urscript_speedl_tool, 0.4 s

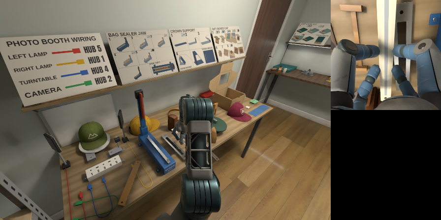R 113 667 668, 0 100 0, -96 0 28, 38, tips 0 -28 156, 29 0 156, 0 29 157, -28 0 157. Base. Head -52 33. Camera 751, 0 55 84, 100 0 0

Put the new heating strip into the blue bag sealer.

speedl(in_tool([0.143, 0.172, -0.065, 0.00, -0.01, -0.13]), a=5)
rq_move(218)
set_thumb([0.000, 0.000, 0.000])
set_index([0.000, 0.000, 0.000])
set_middle([0.000, 0.000, 0.000])
set_ring([0.000, 0.000, 0.000])
set_base([0.000, 0.000, 0.000])
set_head([0.00, 0.00])
